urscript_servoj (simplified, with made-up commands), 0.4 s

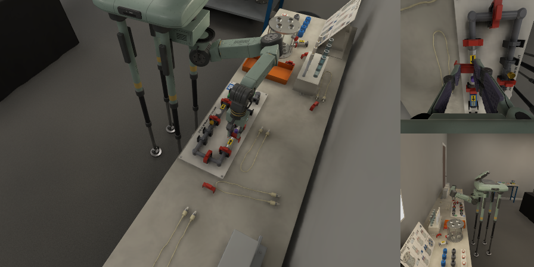R joints -10 109 83 108 71 90 -2, 543 -338 143, 1 0 -100, -99 12 -1, 27. Torso joints 617. Base. Camera 689 -1024 1080, -25 53 -81, 91 41 -1
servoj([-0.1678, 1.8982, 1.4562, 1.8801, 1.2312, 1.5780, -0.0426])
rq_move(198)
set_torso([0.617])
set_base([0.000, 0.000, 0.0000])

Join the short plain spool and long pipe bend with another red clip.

servoj([-0.0450, 1.8942, 1.4128, 2.0469, 1.2088, 1.5564, -0.3687])
rq_move(253)
